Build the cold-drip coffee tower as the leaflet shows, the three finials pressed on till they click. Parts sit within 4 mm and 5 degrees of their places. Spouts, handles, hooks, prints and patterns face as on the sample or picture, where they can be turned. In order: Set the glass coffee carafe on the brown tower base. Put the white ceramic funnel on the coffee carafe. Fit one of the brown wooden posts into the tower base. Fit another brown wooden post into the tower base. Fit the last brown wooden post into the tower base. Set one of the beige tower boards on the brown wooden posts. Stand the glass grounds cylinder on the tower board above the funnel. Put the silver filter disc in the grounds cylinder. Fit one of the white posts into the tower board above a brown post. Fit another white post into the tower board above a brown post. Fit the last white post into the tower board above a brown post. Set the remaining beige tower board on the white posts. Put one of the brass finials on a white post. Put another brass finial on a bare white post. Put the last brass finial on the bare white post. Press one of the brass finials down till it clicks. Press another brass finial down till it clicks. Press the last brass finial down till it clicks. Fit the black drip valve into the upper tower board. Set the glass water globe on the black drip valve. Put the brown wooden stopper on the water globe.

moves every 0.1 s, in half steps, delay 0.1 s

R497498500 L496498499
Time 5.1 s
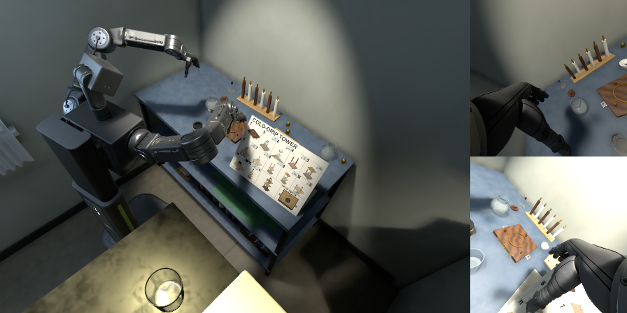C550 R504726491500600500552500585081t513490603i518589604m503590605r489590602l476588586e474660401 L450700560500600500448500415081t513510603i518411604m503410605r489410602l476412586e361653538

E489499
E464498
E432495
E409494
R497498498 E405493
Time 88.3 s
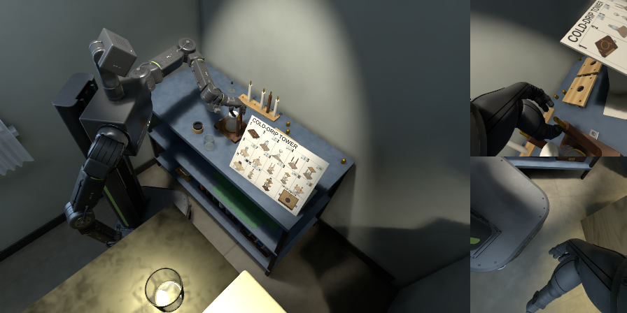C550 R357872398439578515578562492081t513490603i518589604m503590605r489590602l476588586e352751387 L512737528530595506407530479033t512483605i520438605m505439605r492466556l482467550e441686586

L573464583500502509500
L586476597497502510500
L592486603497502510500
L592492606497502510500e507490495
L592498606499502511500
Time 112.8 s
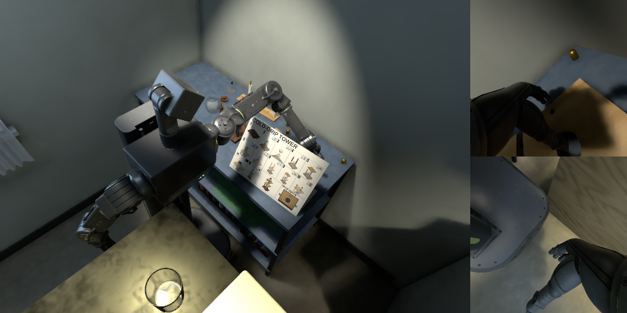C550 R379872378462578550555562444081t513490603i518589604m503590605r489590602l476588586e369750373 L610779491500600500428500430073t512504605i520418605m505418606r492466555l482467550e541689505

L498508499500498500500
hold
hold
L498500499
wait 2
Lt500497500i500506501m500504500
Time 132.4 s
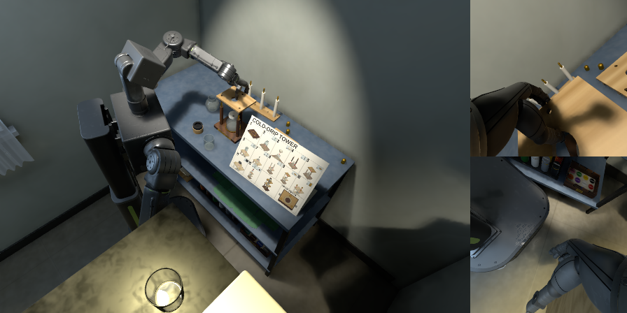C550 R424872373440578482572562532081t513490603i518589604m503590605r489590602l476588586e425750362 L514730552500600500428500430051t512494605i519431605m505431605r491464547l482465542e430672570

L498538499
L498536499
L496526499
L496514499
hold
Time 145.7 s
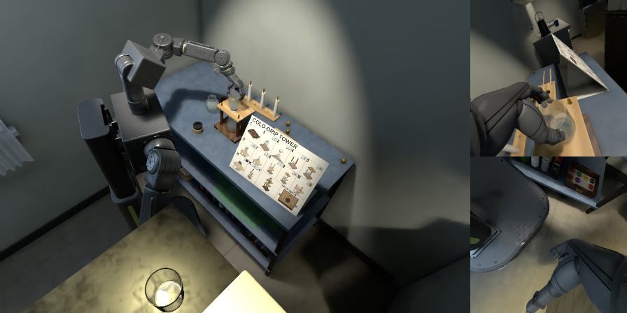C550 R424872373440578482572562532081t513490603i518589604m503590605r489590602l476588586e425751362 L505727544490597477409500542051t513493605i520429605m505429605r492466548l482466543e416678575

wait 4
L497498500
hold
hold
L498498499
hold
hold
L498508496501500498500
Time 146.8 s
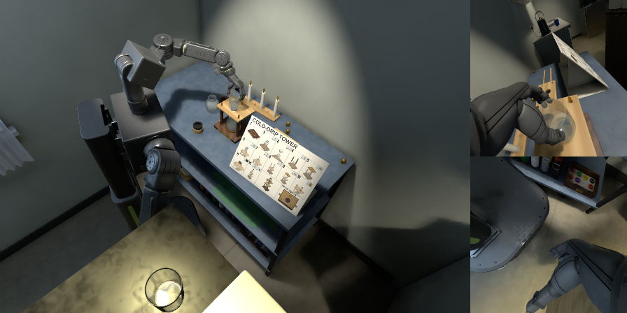C550 R424872373440578482572562532081t513490603i518589604m503590605r489590602l476588586e425751362 L505727544490597477409500542051t513493605i520429605m505429605r492466548l482466543e416679575

L498518496502500497500
L498526496
L498526499
L498518499501500498500
hold
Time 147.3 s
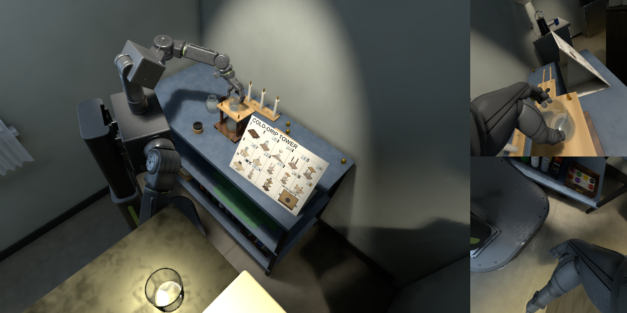C550 R424872373440578482572562532081t513490603i518589604m503590605r489590602l476588586e425751362 L505732544491597478409501542051t513493605i520429605m505429605r492466548l482466543e416680576

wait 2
L498500499t500482498i499509500m500510499r500499499
L498496499t500494500i500503500m500503500r500499500
L498482499t500501500i500499500m500499500r500501500
L499468502500498500500t500501500i500499500m500499500r500501500e496484499
L498470513500492500500t500501500i500498500m500498500e493482500
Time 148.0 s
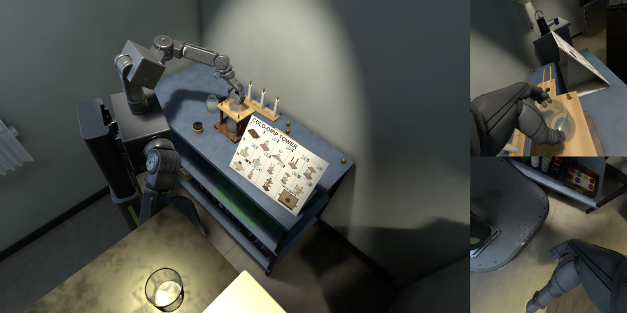C550 R424872373440578482572562532081t513490603i518589604m503590605r489590602l476588586e425751362 L505732544491597479409501542053t513494605i520428605m505428606r492465548l482466543e416680576

L495482531503486500500t500502500i500498500m500498500
L495500560504474501500t500506500i500495500m500495500r500500501l500500501
L494510589508464503500t500508500i500492500m500492500r500500503l500500502
L492516609508456503500t500506500i500493500m500494500r500501503l500501502
L493516617510454502500t500502500r500500505l500501505
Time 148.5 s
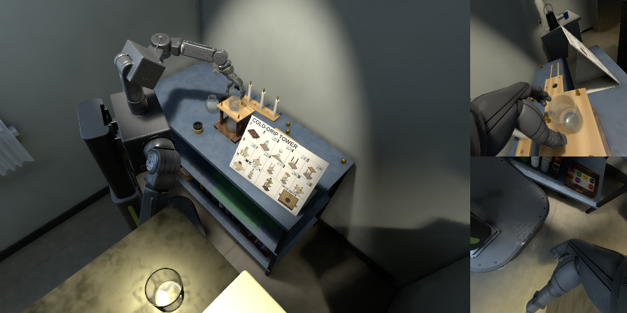C550 R424872373440578482572562532081t513490603i518589604m503590605r489590602l476588586e425750362 L505729555494598480404499527068t513501605i520420605m505421606r492466549l482466545e411679576

L492514619510454502500i499500500e479496502
L494512620510454502500i500501500
L494512620510452502500r500500502
L494514620510452502500r500500502l501500501
L494516620510452502500
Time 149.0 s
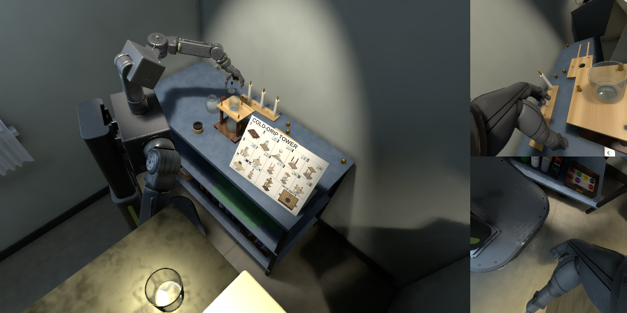C550 R424872373440578482572562532081t513490603i518589604m503590605r489590602l476588586e425750362 L504732580498599484400497494070t513502605i520419605m505419606r492466554l482467549e408679577

L494518620510452502500e511500498
L492520619510452502500e521498498
L493524617510452502500e530500496
L494528616510452502500
L495536614510452502500
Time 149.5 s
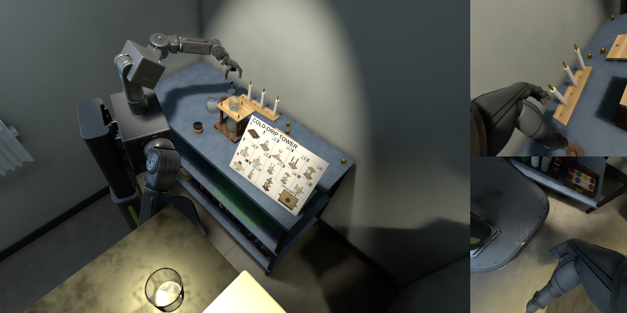C550 R424872373440578482572562532081t513490603i518589604m503590605r489590602l476588586e425750362 L502737605500599490408496460070t513502605i520419605m505419606r492466555l482467550e412679576

L496544610512452501500
L495556604513454502500
L497568588513454502500
L498578569510458502500
L499570543509466501500
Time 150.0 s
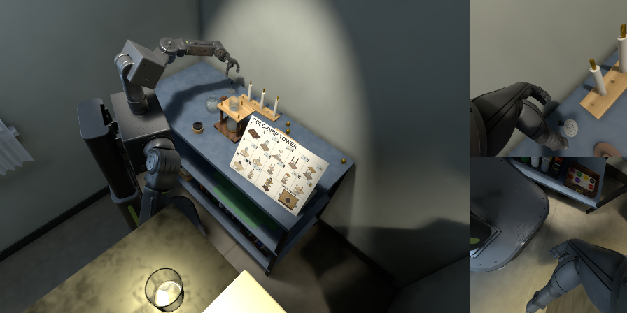C550 R424872373440578482572562532081t513490603i518589604m503590605r489590602l476588586e425750362 L502748627500600497426498432070t513502605i520419605m505419606r492466555l482467550e424686574

L498556523506474502500
L499536509504484501500
L499520502
L498508499503496500500
L500504497
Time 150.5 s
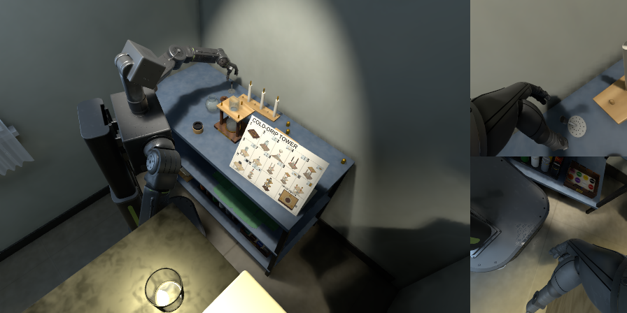C550 R424872373440578482572562532081t513490603i518589604m503590605r489590602l476588586e425750362 L501757632500600500437500422070t513502605i520419605m505419606r492466555l482467550e428690572

hold
hold
L498498499
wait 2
L501516498t500498500i500502500m500502500
L503534500t500492500i500508500m500508500
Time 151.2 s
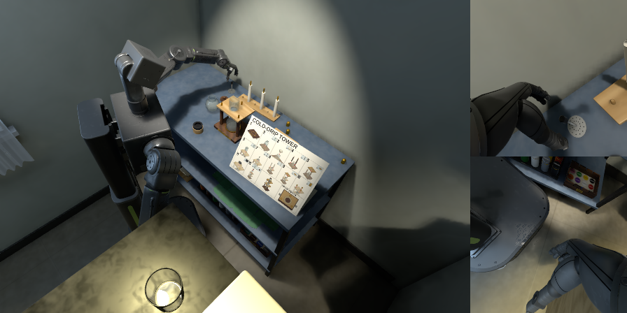C550 R424872373440578482572562532081t513490603i518589604m503590605r489590602l476588586e425750362 L501758632500600501438500422070t513502605i520419605m505419606r492466555l482467550e429691572

L503546500t500488500i500511500m500511500
L503544500t500489500i500511500m500512500
L500532500t500489500i500511500m500512500
L498520499t500490500i500511500m500511500
Lt500491500i500505500m500506500
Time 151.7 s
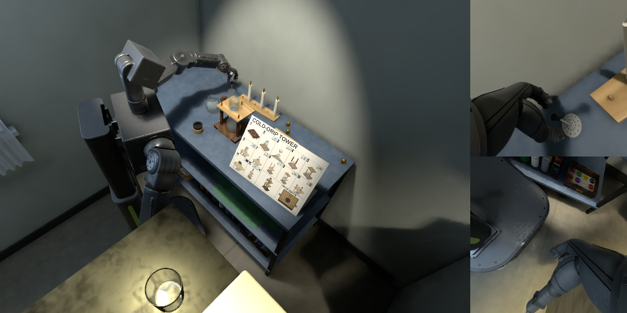C550 R424872373440578482572562532081t513490603i518589604m503590605r489590602l476588586e425750362 L502766632500600501438500422044t513489605i520433606m505433606r492466555l482467550e432697570

Lt500497500i500505500m500504500
Li500501500
Lt500494498i499506499m500505498r500500499
Lt500498500i500501500m500500499r499500500
hold
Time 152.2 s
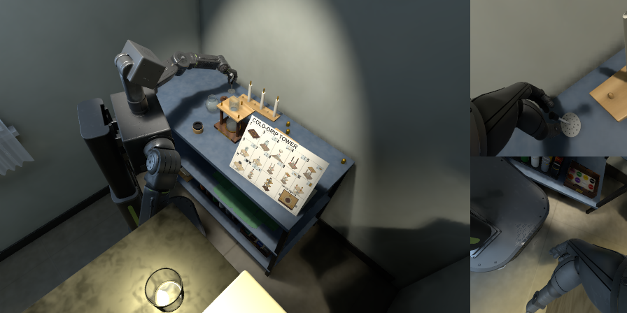C550 R424872373440578482572562532081t513490603i518589604m503590605r489590602l476588586e425750362 L502767632500600501438500422024t513479604i520443605m505443604r492466555l482467550e432698570

L500498497m500498501r500500501
hold
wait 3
L498498499t500496500i500504500m500503500
Lt500494500i500506500m500505500
Lt500494500i500506500m500505500
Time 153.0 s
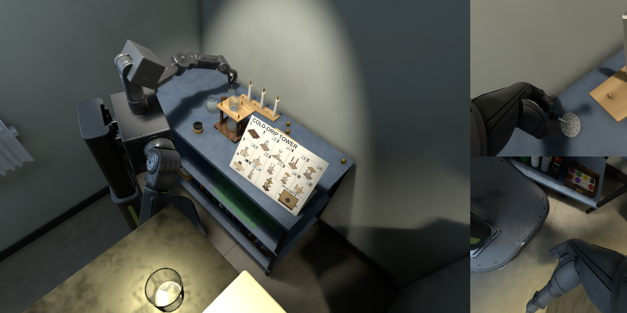C550 R424872373440578482572562532081t513490603i518589604m503590605r489590602l476588586e425750362 L502767632500600501438500422022t513478605i520444606m505443605r492466556l482467550e432698570

Lt500495500i500506500m500505500
Lt500495500i500506500m500505500
Lt500495500i500506500m500505500
Lt500495500i500507500m500506500
Lt500500499i499502500m500506500
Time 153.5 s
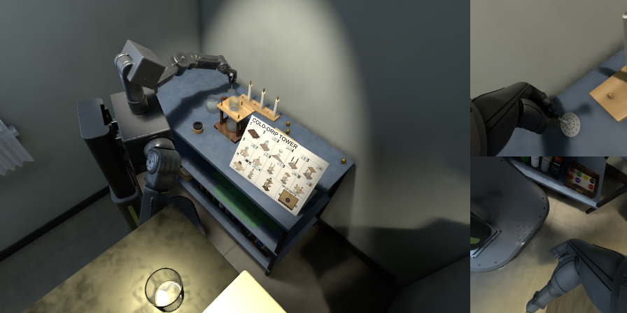C550 R424872373440578482572562532081t513490603i518589604m503590605r489590602l476588586e425750362 L502767632500600501438500422009t513472605i521451606m505450606r492466556l482467550e432698570

Lt500497499i499504499m500501499
Lt501491497i499505498m500502498r500500499
Lt501486496i499506498m500503498r500500497l500500498
Lt501486496i498506498m500504498
L498496499i498507497
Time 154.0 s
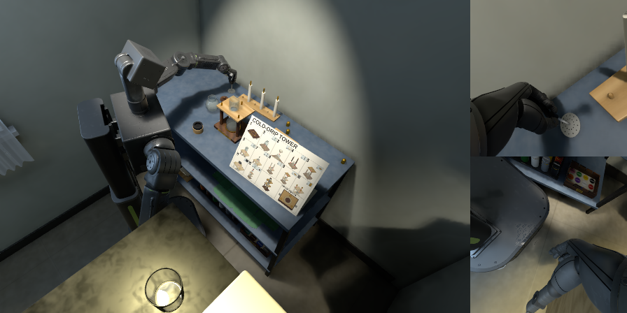C550 R424872373440578482572562532081t513490603i518589604m503590605r489590602l476588586e425750362 L502767632500600501438500422006t512471605i521453606m505451605r492466554l482467548e432698570

L498480499m500505497r500500498l501500498
L498462496r500500498
L498436489500502500500
L497416476500504500500r500500498l500500498
L499402456500506500500
